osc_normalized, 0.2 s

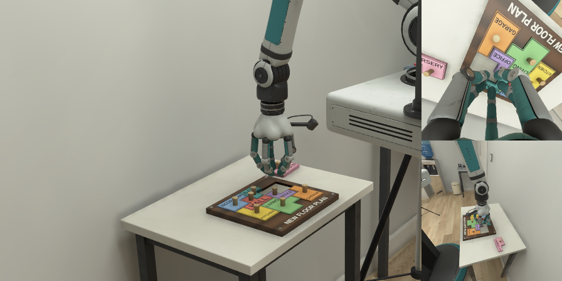R 491 66 80, 0 0 -100, 20 98 0, 24, tips 0 -20 147, 19 -6 147, 11 16 147, -12 16 147, -19 -6 147. Base. Camera -769 1165 752, 77 -55 -33, -60 -80 -6

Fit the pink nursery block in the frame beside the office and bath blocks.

[0.219, -0.218, 0.041, 0.001, -0.002, 0.104, 0.69, 0.000, 0.000, 0.000, 0.000, 0.000, 0.000, 0.000, 0.000, 0.000, 0.000, 0.000, 0.000, 0.000, 0.000, 0.000, 0.000, 0.000, 0.000]
